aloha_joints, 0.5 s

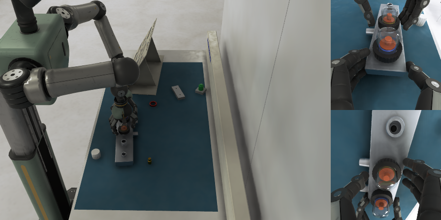R joints 96 -8 -124 107 -55 -4 3, 342 58 965, 0 0 -100, -95 -32 0, 67, tips 0 -43 145, 23 40 146, 0 41 147, -23 41 146. L joints 52 72 -112 110 -4 24 121, 329 172 936, 11 -86 -50, -99 -12 -1, 76, tips 0 48 145, 23 -38 147, 0 -46 147, -23 -46 147. Torso joints 908. Base. Camera 583 -1103 2095, -3 75 -66, 100 2 -1
[0.912, 1.259, -1.962, 1.925, -0.071, 0.414, 2.116, 0.60, 0.000, 0.048, 0.145, 0.023, -0.038, 0.147, 0.000, -0.046, 0.147, -0.023, -0.046, 0.147, 1.674, -0.138, -2.165, 1.867, -0.961, -0.069, 0.052, 0.53, 0.000, -0.043, 0.145, 0.023, 0.040, 0.146, 0.000, 0.041, 0.147, -0.023, 0.041, 0.146, 0.908, 0.000, 0.000, 0.000]

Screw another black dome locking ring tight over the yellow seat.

[0.916, 1.267, -1.962, 1.935, -0.077, 0.412, 2.117, 0.48, 0.000, 0.044, 0.145, 0.023, -0.038, 0.147, 0.000, -0.039, 0.147, -0.023, -0.039, 0.146, 1.680, -0.141, -2.164, 1.869, -0.963, -0.061, -1.034, 0.53, 0.000, -0.043, 0.145, 0.023, 0.040, 0.146, 0.000, 0.042, 0.147, -0.023, 0.041, 0.146, 0.904, 0.000, 0.000, 0.000]
